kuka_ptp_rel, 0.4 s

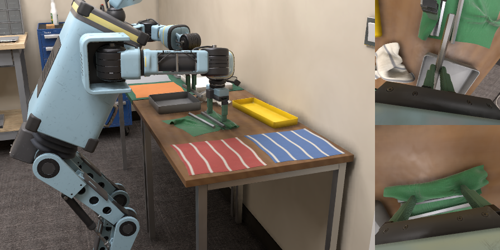R joints 118 9 -103 81 -89 76 -116, 519 -1 809, -1 0 -100, 14 -99 0, 110. L joints 120 42 -94 114 -91 87 -12, 462 169 883, 1 0 -100, -99 -11 -1, 14. Torso joints 376. Base. Camera -106 -1612 1381, 28 90 -34, 95 -30 -1

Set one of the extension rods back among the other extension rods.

R: PTP_REL {A1 0.19, A2 1.43, A3 -0.16, A4 4.03, A5 -0.76, A6 -0.41, A7 2.68}
L: GRIP(8.5)
